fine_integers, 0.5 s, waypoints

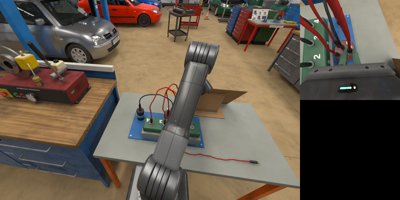R 613 -85 156, 6 64 -77, 100 -9 0, 15. Base. Camera -84 11 802, 74 11 -67, 14 -99 0
61344,-8461,15635,-19096,-17439,-6886,1456,0,0,0

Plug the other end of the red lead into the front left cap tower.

61300,-8413,13730,-19097,-17431,-6883,30,1,10,6
